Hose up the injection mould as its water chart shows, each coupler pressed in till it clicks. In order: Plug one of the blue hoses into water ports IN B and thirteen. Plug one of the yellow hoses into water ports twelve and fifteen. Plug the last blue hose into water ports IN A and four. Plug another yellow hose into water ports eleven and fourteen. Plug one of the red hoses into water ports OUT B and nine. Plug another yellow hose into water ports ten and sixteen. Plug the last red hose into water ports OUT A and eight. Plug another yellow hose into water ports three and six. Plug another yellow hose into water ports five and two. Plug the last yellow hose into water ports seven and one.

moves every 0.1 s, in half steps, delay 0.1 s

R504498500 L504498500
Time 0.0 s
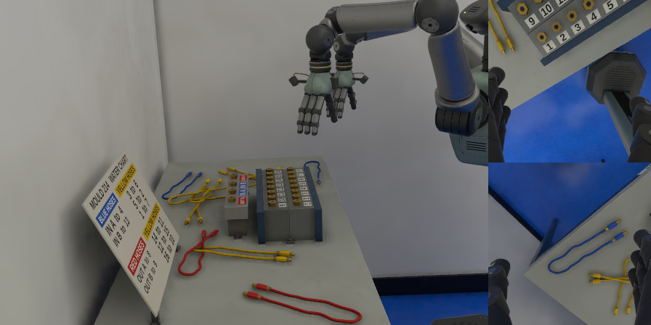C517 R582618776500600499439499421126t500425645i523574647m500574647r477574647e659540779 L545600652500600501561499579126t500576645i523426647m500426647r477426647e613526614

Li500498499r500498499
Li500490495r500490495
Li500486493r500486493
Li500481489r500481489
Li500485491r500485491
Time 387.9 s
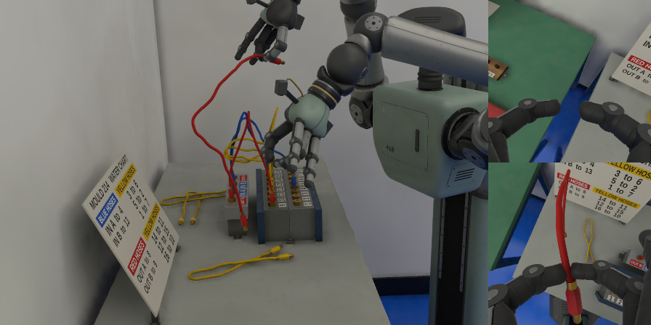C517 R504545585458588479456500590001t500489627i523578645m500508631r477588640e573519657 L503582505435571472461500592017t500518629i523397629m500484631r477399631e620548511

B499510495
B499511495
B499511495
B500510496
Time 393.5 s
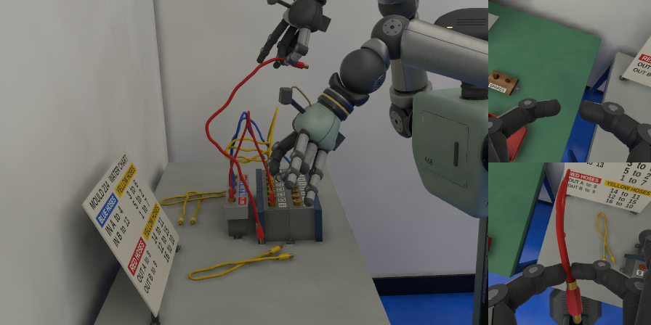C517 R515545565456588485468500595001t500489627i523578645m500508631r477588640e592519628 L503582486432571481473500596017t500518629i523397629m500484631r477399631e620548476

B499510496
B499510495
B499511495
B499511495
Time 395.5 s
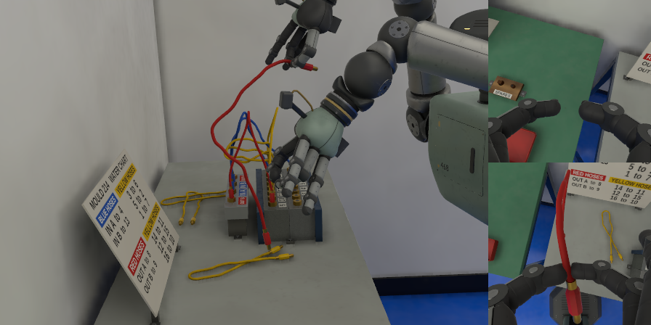C517 R518545556455588487473500596001t500489627i523578645m500508631r477588640e599519615 L503582478431571484477500597017t500518629i523397629m500484631r477399631e619548463

hold
hold
hold
hold
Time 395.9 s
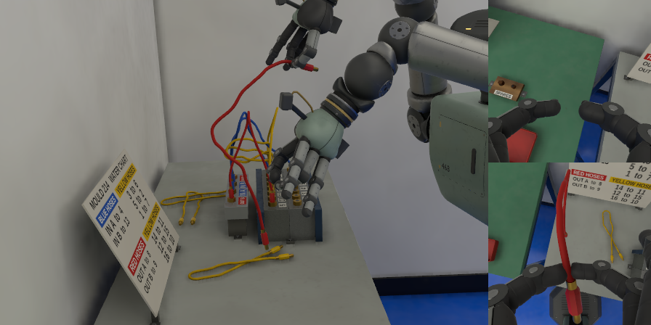C517 R519545555455588487473500596001t500489627i523578645m500508631r477588640e599519615 L503582477431571484478500597017t500518629i523397629m500484631r477399631e619548462

hold
hold
L502498502
hold
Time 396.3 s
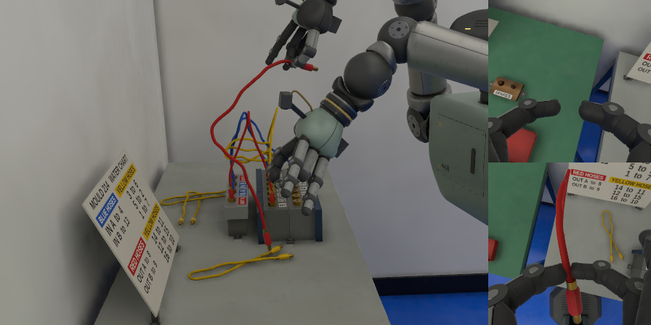C517 R519545555455588487473500596001t500489627i523578645m500508631r477588640e599519614 L503582477431571484478500597017t500518629i523397629m500484631r477399631e619548462

R502498506
R510504502 L508504504500500498500
R532520491 L526520503502500492500
R551534482 L542534500501500486500
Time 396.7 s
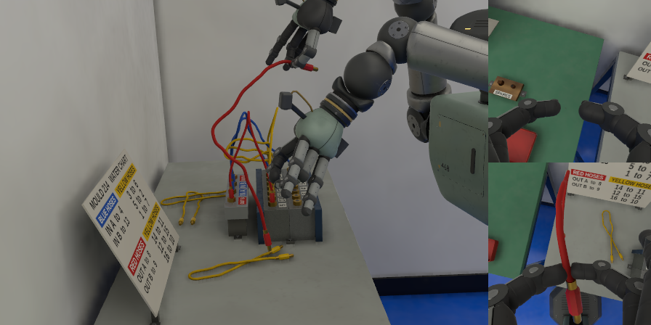C517 R519545555455588487473500596001t500489627i523578645m500508631r477588640e599518615 L503582478431571484478500597017t500518629i523397629m500484631r477399631e619548462

R567544475 L550540500501500484500
R571554473500498500500 L552546502501500482500e518498493
R559564476 L550548502503500482500e520494497
R545576482500498496500 L552548502503498482500
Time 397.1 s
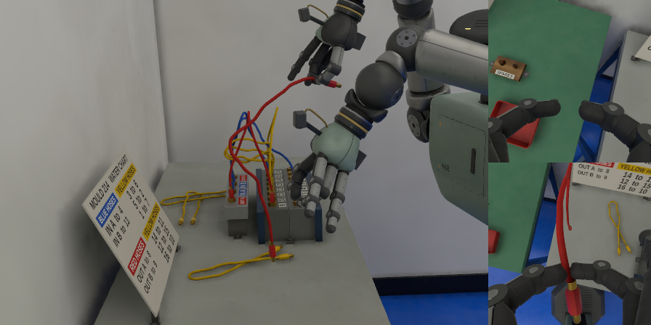C517 R532555550455588487473500596001t500489627i523578645m500508631r477589640e599516623 L513591477440579486478501597017t500518629i523397629m500484631r477399631e623549460

R528582487 L552548502503498482500
R512582492500500494500 L550546500503500482500
R502584496502500494500 L550546500501500480500
R494582500502500494500 L552548502501500480500e508506494
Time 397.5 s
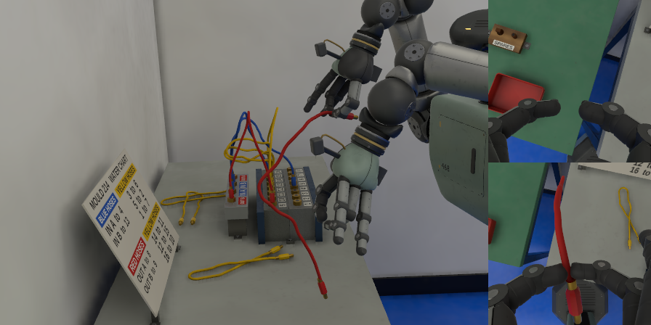C517 R538573546457590488472500596001t500489627i523578645m500508630r477589640e591518627 L524602477451586487477501597017t500518629i523397629m500484631r477399631e626551457

R488582502502500492500 L552548502503500482500e514496497
R484584503502500492500 L548542502503500484500e514498497
R478588501502500492500 L540534500501500486500
R472590501502500490500 L530526501502500488500
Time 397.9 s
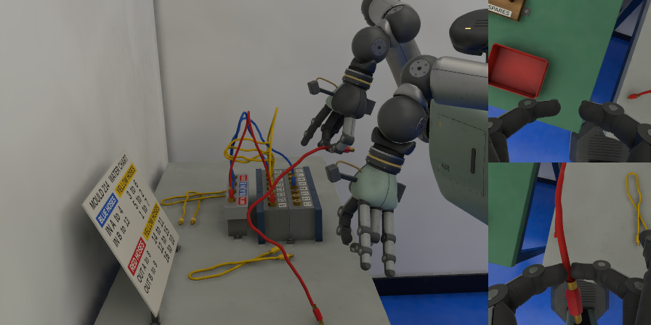C517 R535591546462592490472499596001t500489627i523578645m500508630r477589640e580523627 L535613477463592489477502597017t500518629i523397629m500484631r477399631e630552456

R468590503502500488500 L514512501
R466590505502498488500t500515491m500475481 L504502504
R466588507504498488500
R468586509504498488500
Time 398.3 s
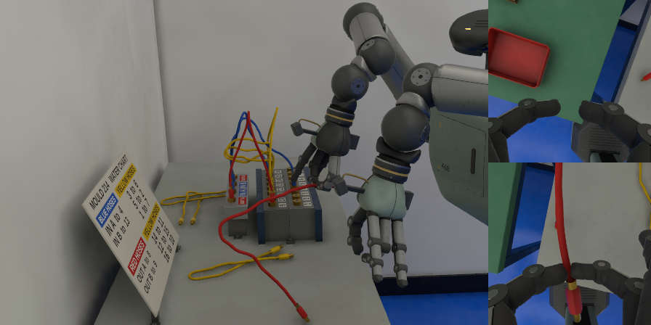C517 R528612546470595491472500596001t500489627i523578645m500508630r477589640e568531624 L539617477467594490477502597017t500518629i523397629m500484631r477399631e630553455

R472586513504496488500t500513492i500499500m500478484r500499500
R473586519505494486500t500510495m500481488
R475586527505490484500t500509496i500499500m500484490
R479584531505488486500t500508496m500485491r500503498
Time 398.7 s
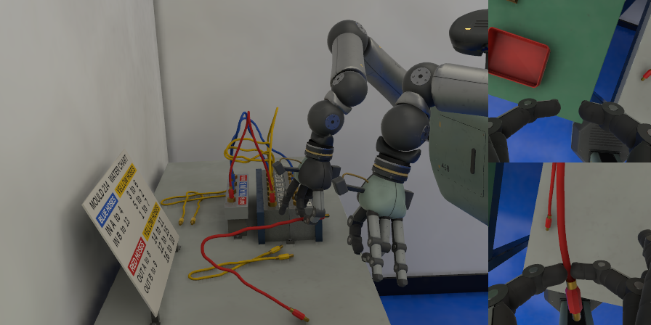C517 R521631548480598495469499595002t500489628i523577646m500508631r477585642e558541622 L539617477467594490477503597017t500518629i523397629m500484631r477399631e630553455

R479582535505488486500e468542497
R480578541505488484500e470540501
R478572547503484486500i500501500
R474562557504480490500
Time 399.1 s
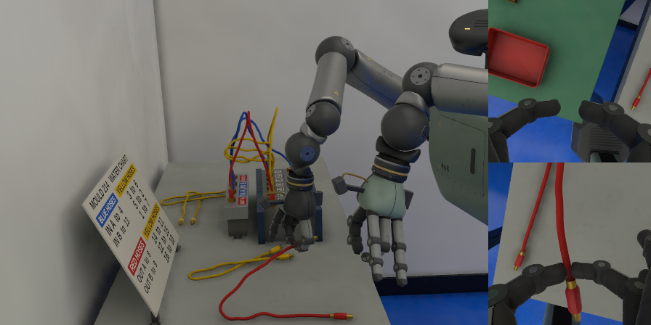C517 R516650555493600498461499592002t500488628i523577646m500508631r477584643e551550622 L539617477467594490477503597017t500518629i523397629m500484631r477399631e630553455

R471552567504478492500
R471540575502478494500t500510494m500483488r500504497e474534545
R471526579500476498500t500512493m500480486e470538561
R471520583500476500500t500514491m500478483e477532567 L501500514
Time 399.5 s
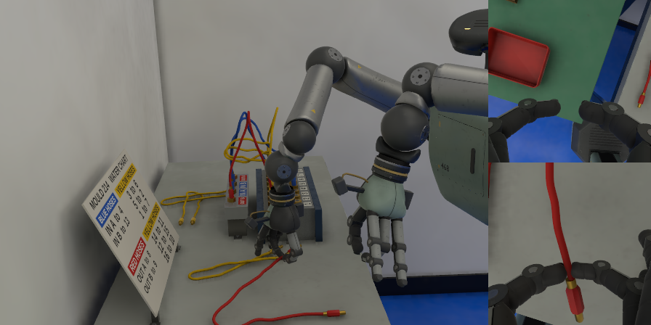C517 R510662568500600500446500584002t500488628i523578646m500508631r477585643e545557629 L539617477467594490477503597017t500518629i523397629m500484631r477399631e630553455

R471516583500476500500t500515490m500475481e484524561 L498506540500500494500
R471516583500474500500t500517489m500473478e490518554 L493514568500500490500
R471516581500476500500t500517488m500472477 L486520593501500486500
R473514573500478500500 L484526611501502484500e425456569
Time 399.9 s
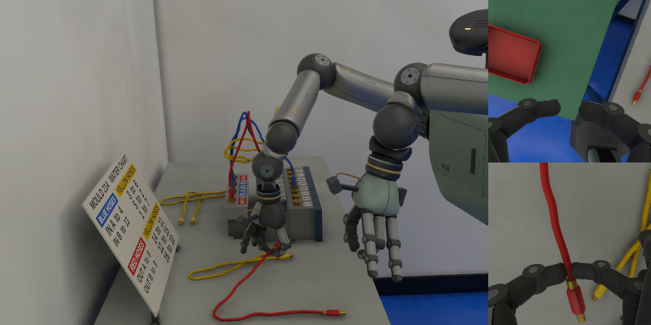C517 R503666586500600500431500573001t500489628i523578646m500508631r477584643e541562643 L538618485471595490477503597017t500518629i523397629m500484631r477399631e625550459

R478508557502484500500 L483528619501502482500e421456581
R488504539502490500500t500515490i500499500m500475481r500504497 L485528619503502482500e415474581
Rt500512493i500498501m500480486r500503498 L485532619503502482500e411492580
Rt500508496i500497501m500485491 L483538615503502482500e411504582
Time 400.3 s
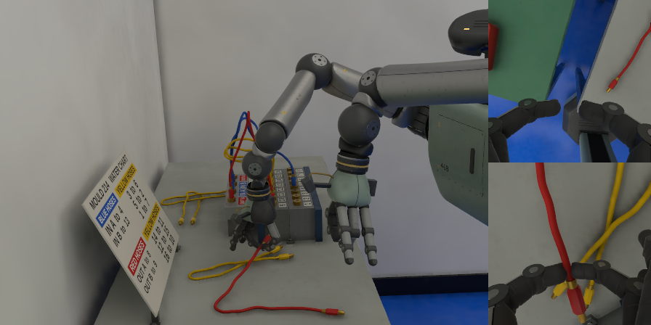C517 R498669598500600500423500563001t500489628i523577646m500508631r477584643e541562650 L534625510484598492479505598017t500518629i523397629m500484631r477399631e607542474

R502498500i500499500r500504497 L482548611503502482500e413516582
Rr500505497 L484560605503502482500e415528579
Ri500502499 L484576593503502484500e419542573
L485586573503502484500e428554563
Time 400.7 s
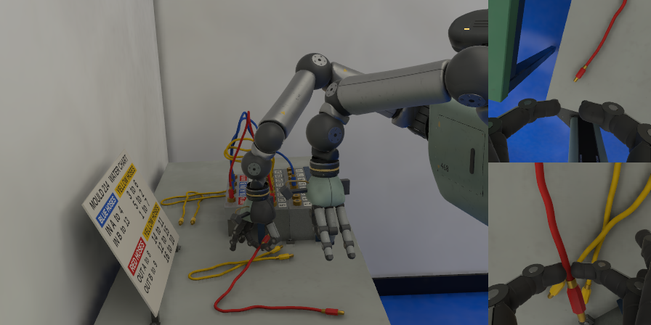C517 R497669599500600501422500563002t500488629i523575646m500508632r477583644e541562650 L529636534498600494481506598017t500518629i523397629m500484631r477399631e588544492

L488592553503502486500e438560550
R504498498498498500500 L491588536504500488500e447562538
L493566524504500492500e461554524
R502496500500500500500 L497542516502500496500e475540515
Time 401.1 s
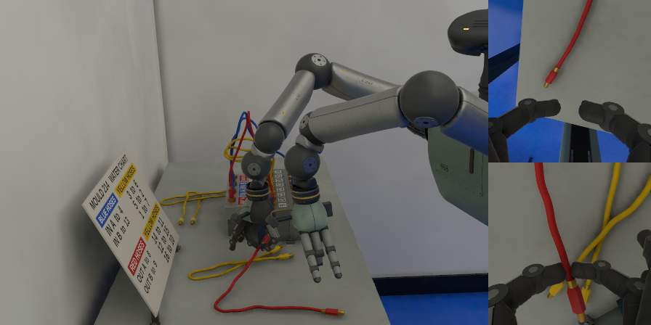C517 R498669599500600500422500563002t500488629i523576646m500508632r477587642e541562650 L526656547509599496482506598017t500518629i523397629m500484631r477399631e574556504

R502496500 L500518506
hold
Ri500501500
L502498500
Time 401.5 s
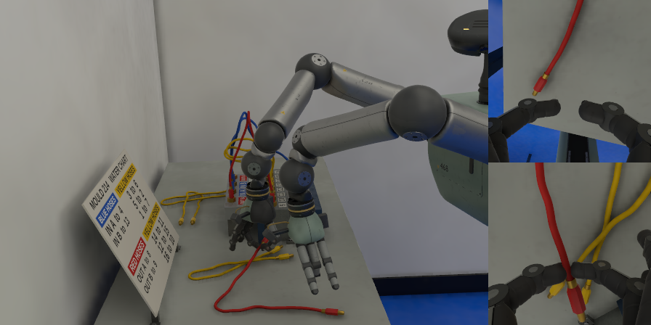C517 R498669599500600500422500563002t500488629i523577646m500508632r477587642e542562650 L525661549511599497483505598017t500518629i523397629m500484631r477399631e571561505

hold
hold
R500498498 L500500498
hold
L502500498
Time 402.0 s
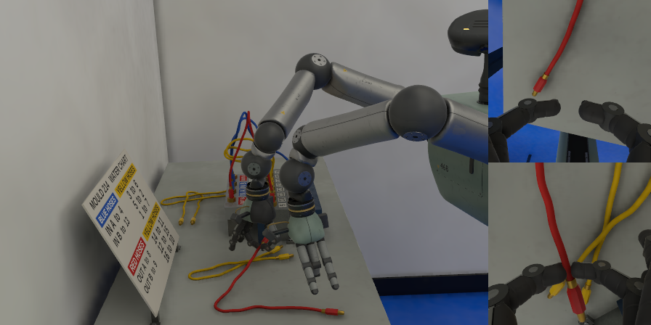C517 R497669598500600500422500563002t500488629i523578645m500508632r477587642e541562650 L525662549511599497483505598017t500518629i523397629m500484631r477399631e571561505

hold
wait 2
L504498498500502500500
L504498490500512500500
L505498482500524500500
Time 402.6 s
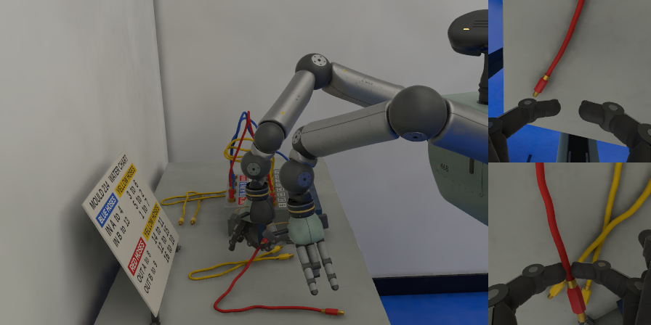C517 R497669598500600500422500563002t500488629i523578645m500508632r477587642e541563650 L525662549511599496483505598017t500518629i523397629m500484631r477399631e571561505

L507498474500534500500
L509498470500540502500
L509498472502540502500
L509498478500538500500
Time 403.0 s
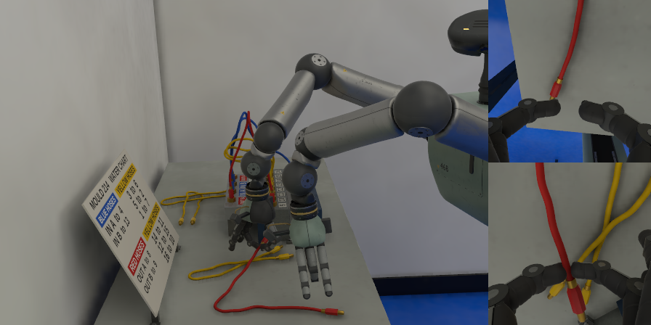C517 R497669598500600500422500563002t500488629i523578645m500508632r477587642e541563650 L526662543510599494507505600017t500518629i523397629m500484631r477399631e573559503

L507500484500530498500
L506500492500522500500
L504498496500512500500
hold
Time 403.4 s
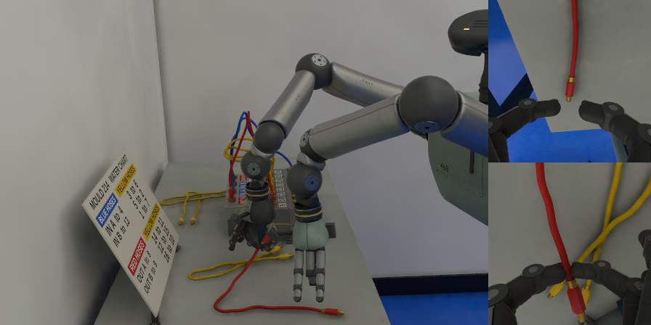C517 R497669598500600500422500563002t500488629i523578645m500508632r477587642e541563650 L527662540509599492530505595017t500518629i523397629m500484631r477399631e575556502

hold
hold
L502522500
L502548500
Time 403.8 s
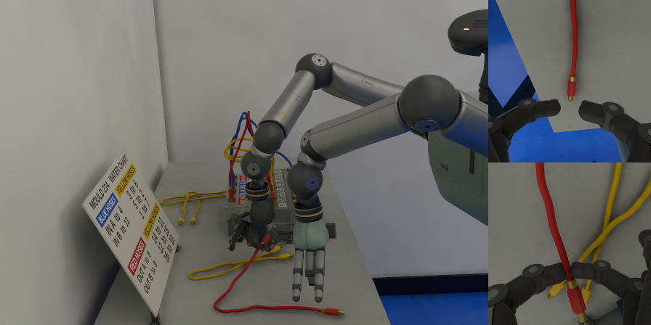C517 R497669598500600500422500563002t500488629i523578645m500508632r477587642e541563650 L527662540508599492531505595017t500518629i523397629m500484631r477399631e575556502

L502562498
L500562498
L502556500
L502548500
